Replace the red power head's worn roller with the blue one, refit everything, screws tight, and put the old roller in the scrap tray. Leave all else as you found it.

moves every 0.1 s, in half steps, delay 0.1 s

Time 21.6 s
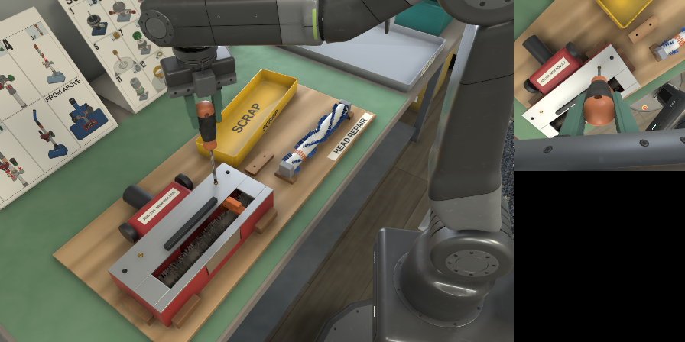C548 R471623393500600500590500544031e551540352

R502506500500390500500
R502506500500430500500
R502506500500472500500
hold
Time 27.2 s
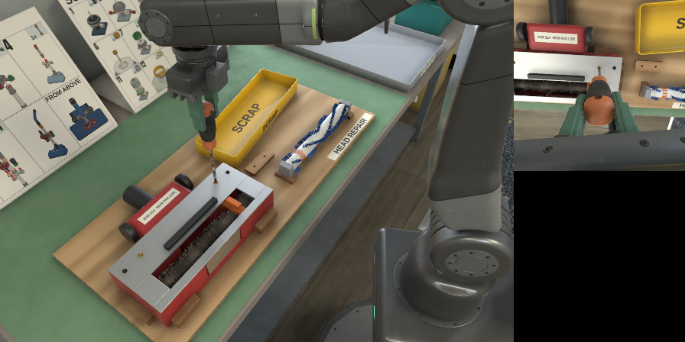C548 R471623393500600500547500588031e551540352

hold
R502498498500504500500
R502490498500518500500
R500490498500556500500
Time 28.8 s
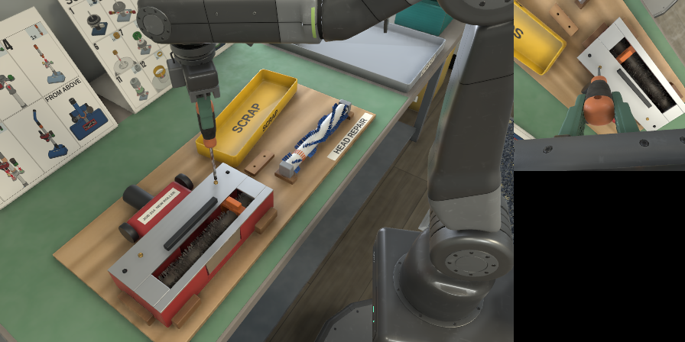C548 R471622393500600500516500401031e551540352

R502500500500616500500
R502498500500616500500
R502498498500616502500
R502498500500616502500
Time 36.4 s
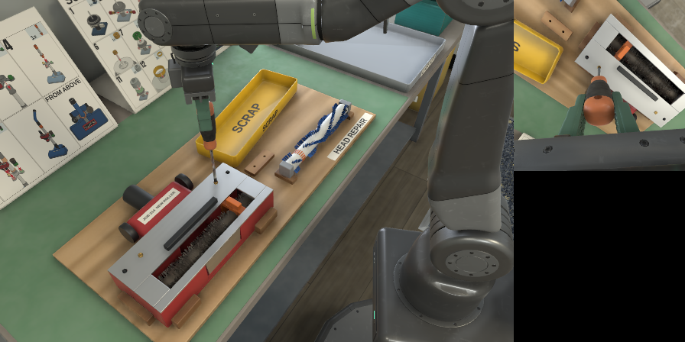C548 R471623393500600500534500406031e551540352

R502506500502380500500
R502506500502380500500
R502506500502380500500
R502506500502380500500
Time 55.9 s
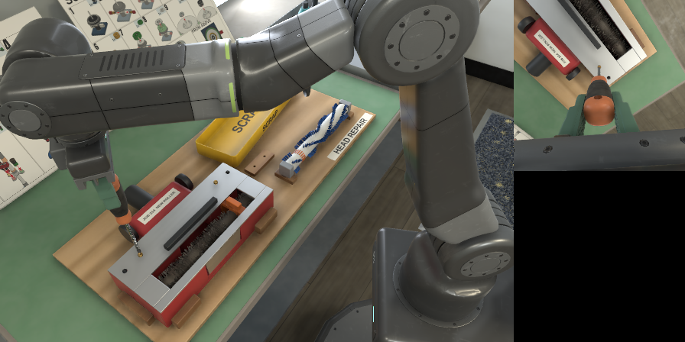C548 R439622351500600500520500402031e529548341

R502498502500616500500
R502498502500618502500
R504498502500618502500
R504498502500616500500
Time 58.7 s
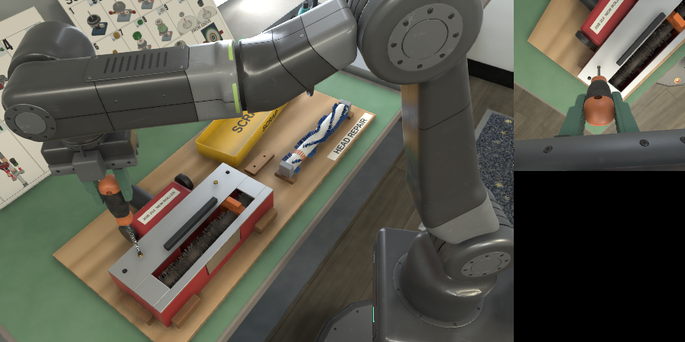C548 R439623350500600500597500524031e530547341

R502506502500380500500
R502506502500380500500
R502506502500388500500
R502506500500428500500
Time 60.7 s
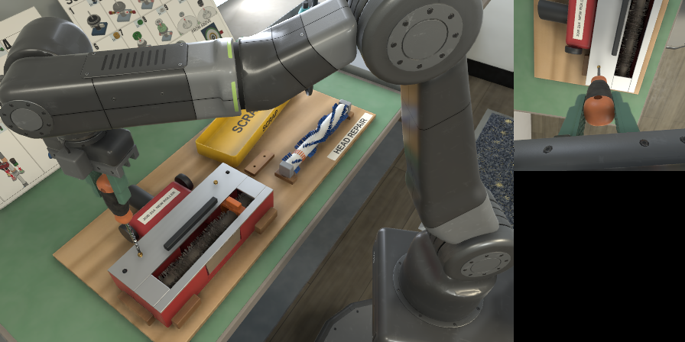C548 R439622350500600500588500453031e530547341

R502498500500616500500
R502498502500616500500
R502498502500616500500
R502500502500618500500
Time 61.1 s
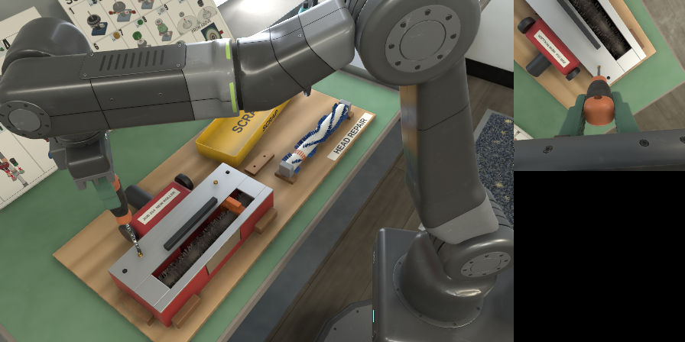C548 R439622350500600500520500402031e530547341

R502498502500618502500
R502498502500616502500
R502498502500616500500
R502500502498616500500
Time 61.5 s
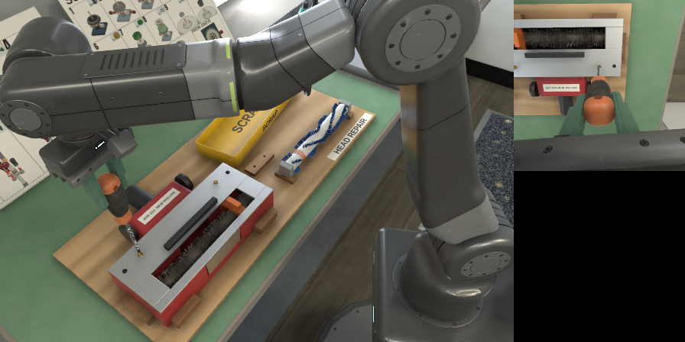C548 R439622351500600500437500422031e530547341

R504498502500616500500
R506498503500616500500
R504500500500608502500
R502506500500568502500
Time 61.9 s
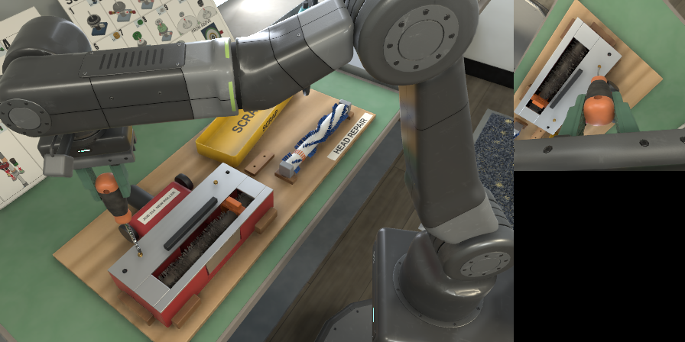C548 R439622351500600500400500498031e529548341

R502512500500516500500
R502510500500456500500
R502508500500408500500
R500506500500386500500
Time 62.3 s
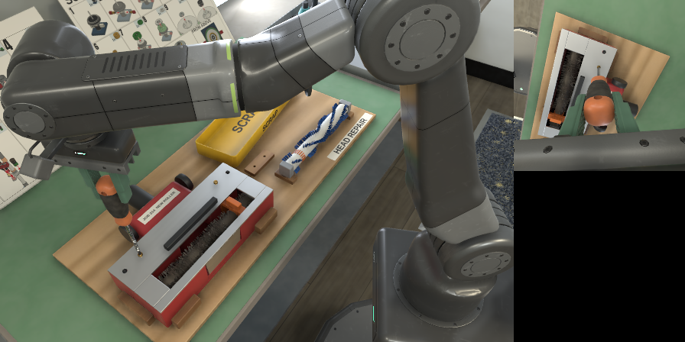C548 R439623351500600500401500514031e530547341

R500506498500380498500
R500506498502380500500
R502506498500380500500
R502506498500380500500
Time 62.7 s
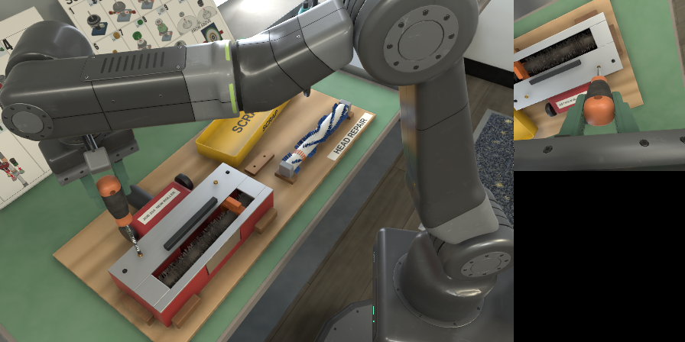C548 R439623351500600500425500434031e529548341

R502506498500380500500
R502506498502380500500
R502506498502380500500
R504506500500380500500
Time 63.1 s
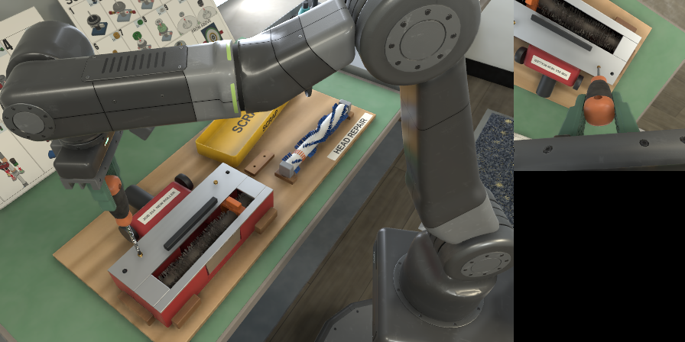C548 R439623351500600500504500400031e529548341

R504506500500380500500
R504506500502380500500
R504506498502380500500
R504506500502380500500
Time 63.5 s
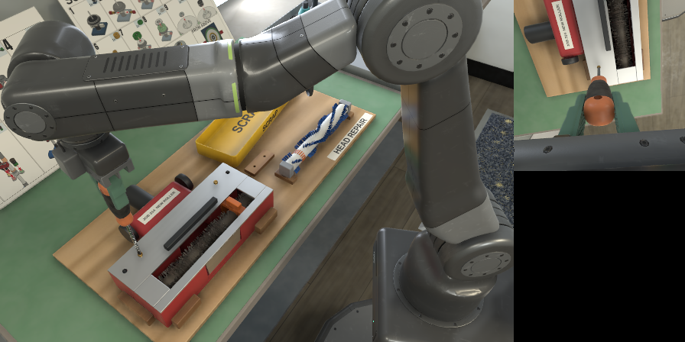C548 R439623350500600500580500440031e530547341

R502506502500380500500
R502506502500380500500
R502506502502380500500
R504506500502380500500
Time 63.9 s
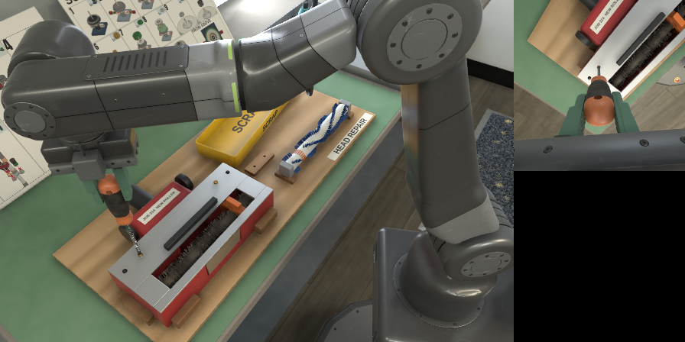C548 R439623351500600499597500524031e530547341

R502506502500380500500
R502506502500380500500
R502506502500388500500
R502506500500428500500
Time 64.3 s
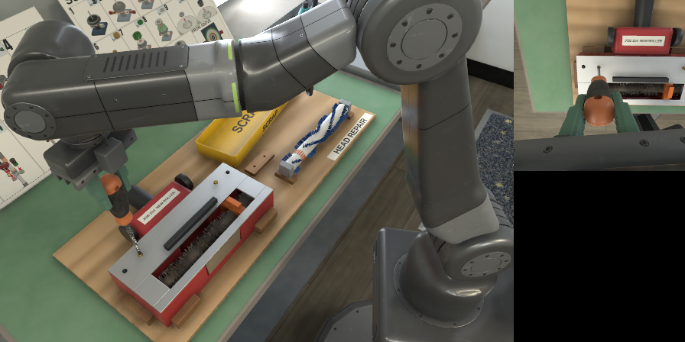C548 R439623351500600500543500590031e530547341

R502506500
R502506500500494500500
hold
R502502500500500500500
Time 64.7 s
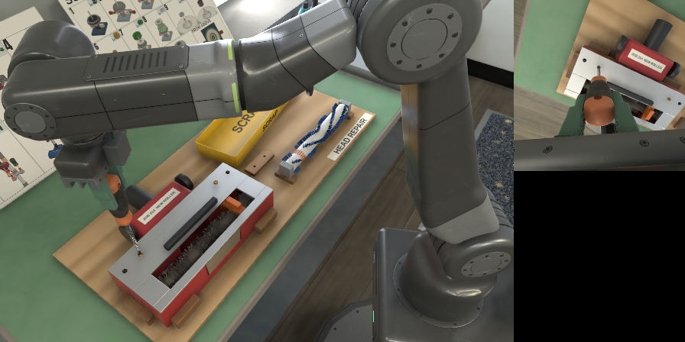C548 R439623351500600500513500599031e530547341

R506486505500506500500
R514468516500518500500
R534470540500554500500
R551486562500588502500
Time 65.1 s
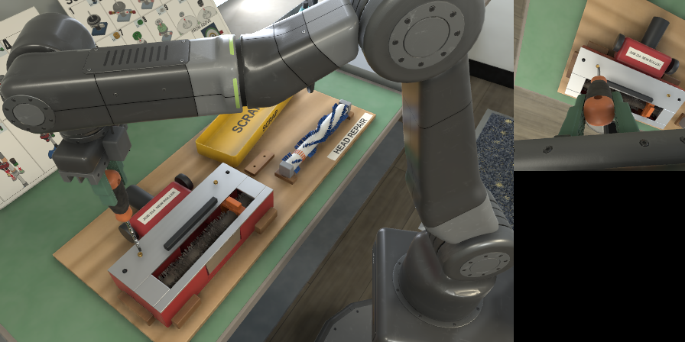C548 R440620352500600500519500598031e531547341

R558498573500602500500
R560498575500606500500
R558498575500606500500
R558498575500606500500
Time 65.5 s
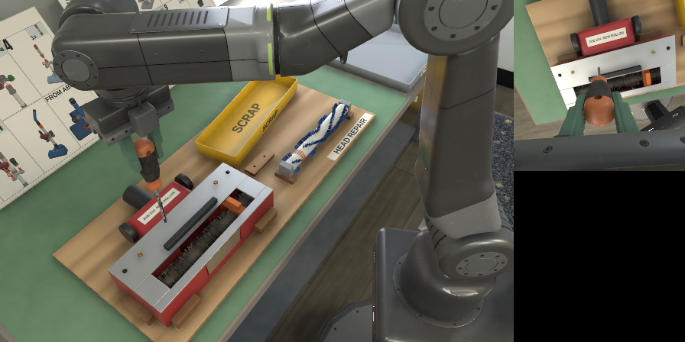C548 R452619367500600500579500561031e541543346

R558498575500606498500
R558498575500606498500
R558498575500606498500
R558498575502606500500
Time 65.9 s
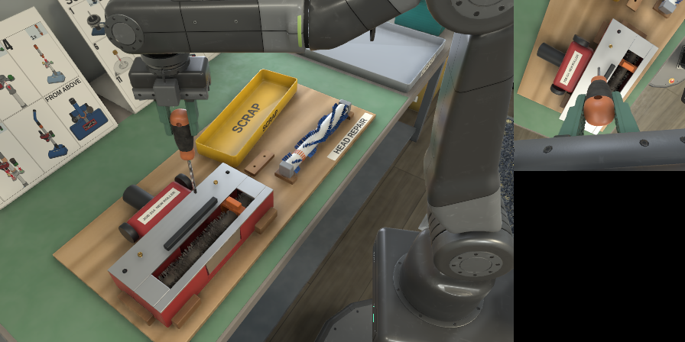C548 R464619384500600499599500485031e548540350

R556498575502606500500
R554498574500606498500
R548500574501606494500
R538504571501606490500
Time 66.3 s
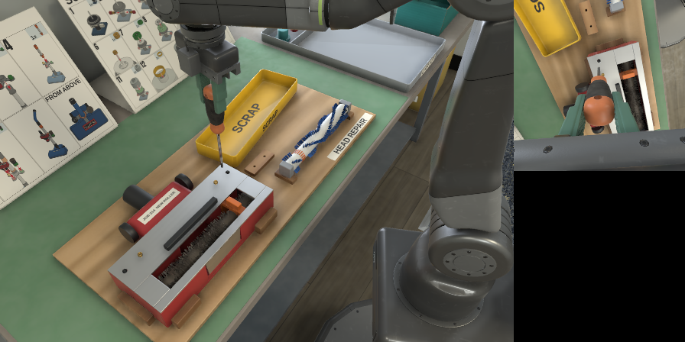C548 R476618400500600500558500418031e553539354

R523510567500606484500
R511514564498604478500
R507518565495602475500
R513518568492602477500
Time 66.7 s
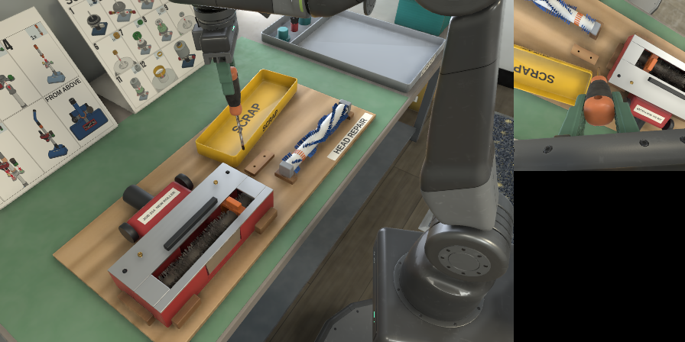C548 R482620415511599496482498402031e546542361

R532520578486604478500
R547520586482604482500
R557522589479602488500
R561522583477602489500
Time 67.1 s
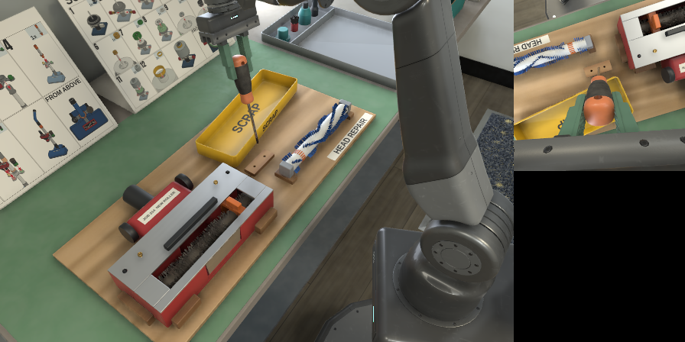C548 R487625433516595474417498444031e537550378

R575524567476598495500
R589524552478592502500
R596522543479590504500
R590528540481586504500
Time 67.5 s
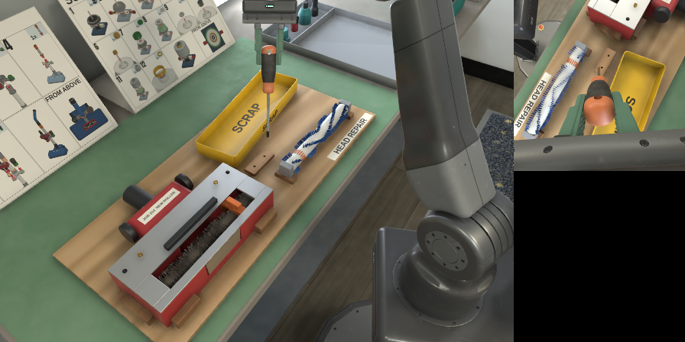C548 R506631450487587453403498523031e549553395

R560552525486562502500
R528574505492534501500
R506568497496514500500
R500544496500504500500
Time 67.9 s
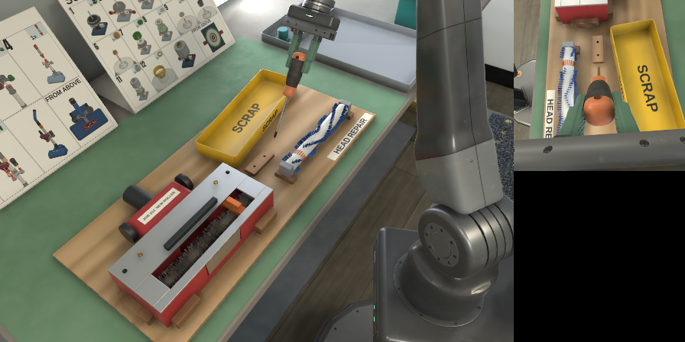C548 R517642454467582454419500559031e555553398

R500522496
hold
hold
hold
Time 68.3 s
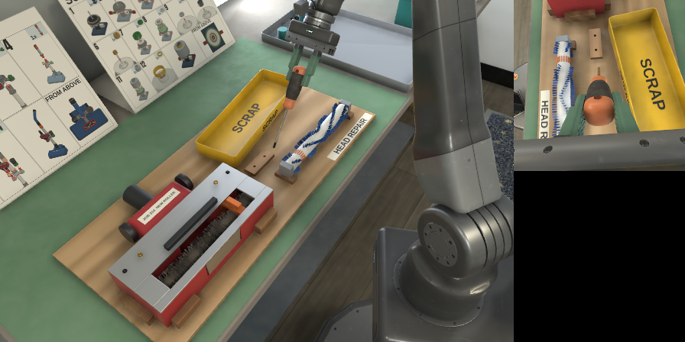C548 R517648454466582454420500560031e555555400

hold
hold
R498498498
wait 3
R502498496500500500508
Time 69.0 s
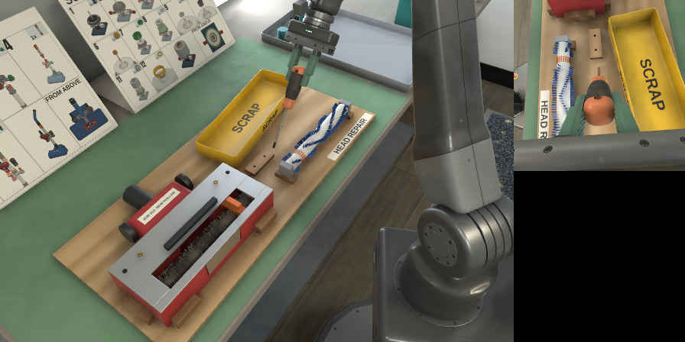C548 R517648454466582454420500560031e555555400

R502500498
R511512509
R520526522
R527542531
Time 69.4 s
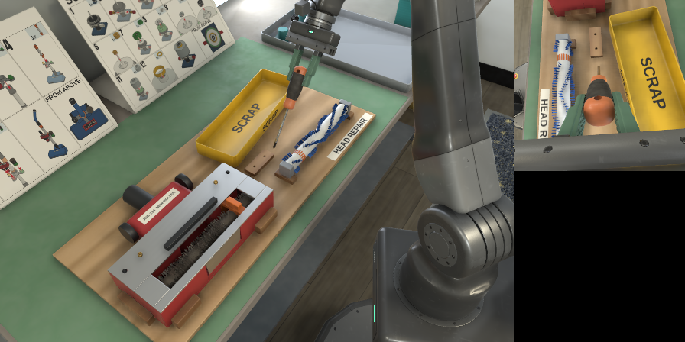C548 R518650455465581453420500560032e555555402

R530554536502502498508
R528560533
R525562529
R519564524
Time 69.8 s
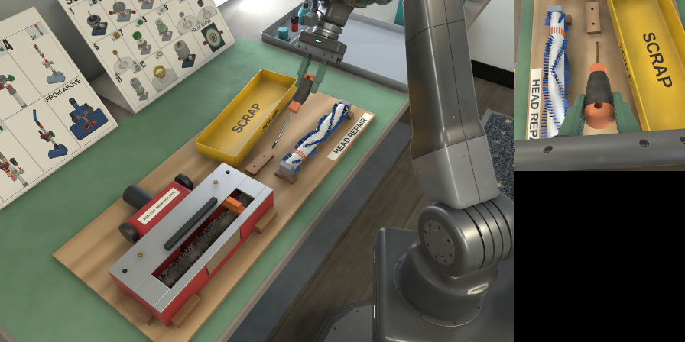C548 R524661463465581453420501561032e555562411

R516564520
R513556513
R509546507
R506538505
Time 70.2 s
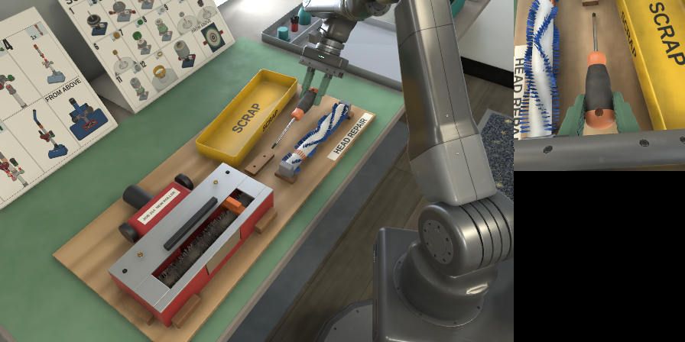C548 R527674467465581453420500561032e555569419

R506532503
R504518502
hold
hold
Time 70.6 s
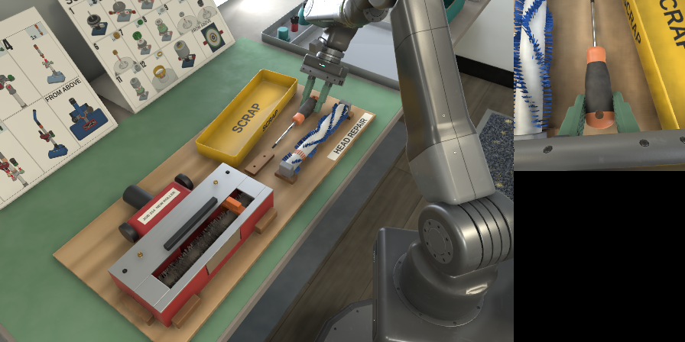C548 R528680468465581453420500561032e555573422

R500498498
R500498498502500498510
R500500498502500498509
hold
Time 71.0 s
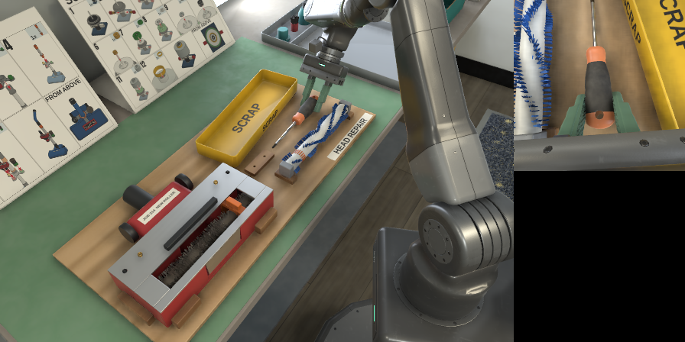C548 R528680468465582454420501561040e555573422

hold
hold
hold
hold
hold
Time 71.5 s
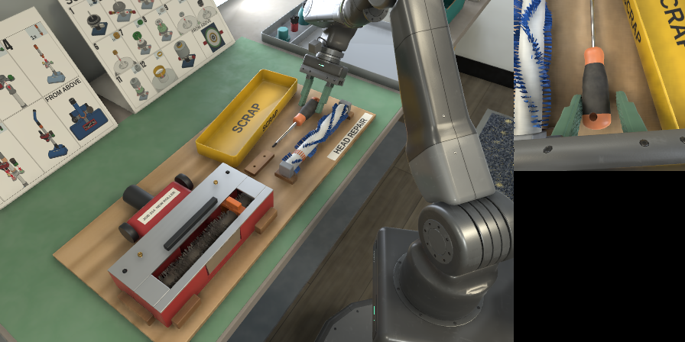C548 R528680468466582454420501561042e554573422

hold
hold
hold
R498474496
R495446491502502500500
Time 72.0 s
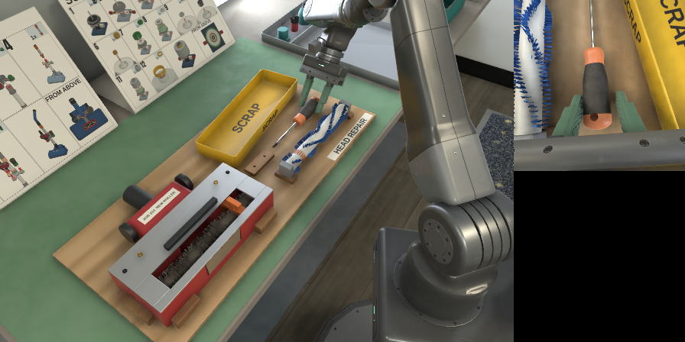C548 R528680468466582454420501561041e554573422

R485420476506506497500
R472410461509510493478
R456418443509514491500
R445438430509514491500
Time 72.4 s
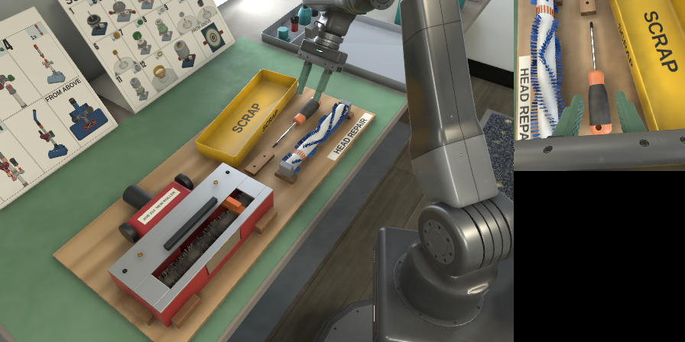C548 R524665463466585459423500564041e555562411

R437466417507514491500
R434490410507514489500
R432500408507514489500
R432500408507514491500
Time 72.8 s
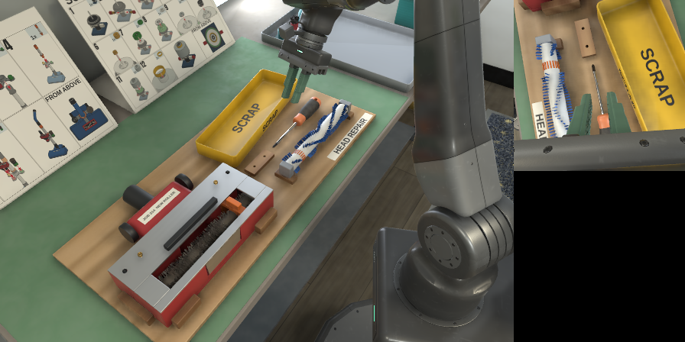C548 R511657446469590468431502572019e552550392

R432498408505512491500
R432498408505512489500
R432500408507514489500
R432500406507514491500
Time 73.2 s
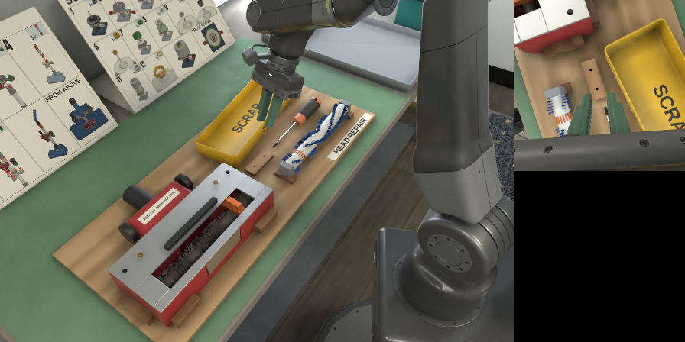C548 R496657427474593475438504579019e549545377

R432500406507514491500
R432500408507514491500
R432500408507512491500
R434498408507512491500
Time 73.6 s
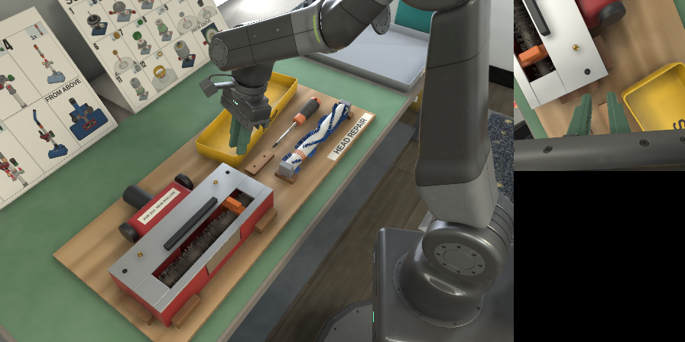C548 R480657406480596484447503585019e545543365

R434498408505514491500
R434500408505514491500
R432500408507514491500
R432498408507514491500
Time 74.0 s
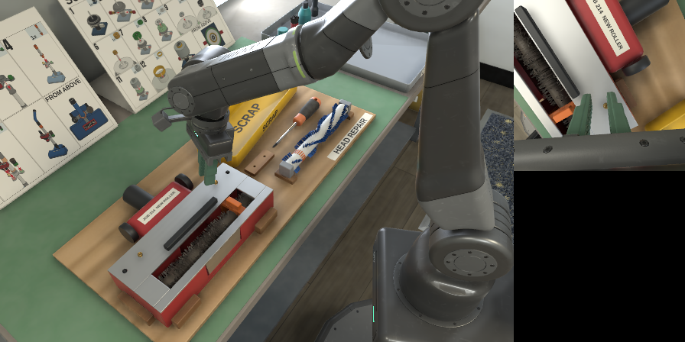C548 R466657386486599490456503590019e539544356

R434500408505514489500
R434500410505514489500
R436504410505514491500
R439506415505512491500
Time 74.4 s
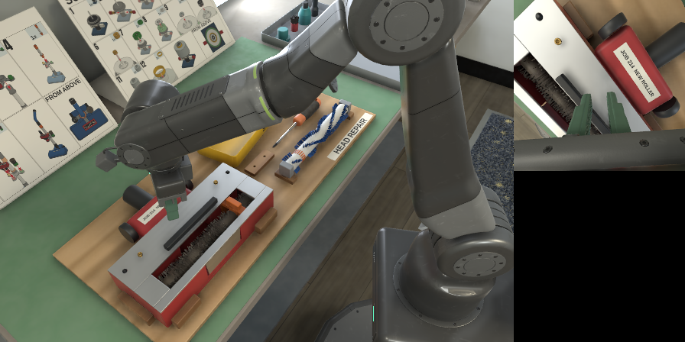C548 R450657366494600497466501594019e529548347

R453508432503510492500
R469508454500506496500
R488504479500504498500
hold
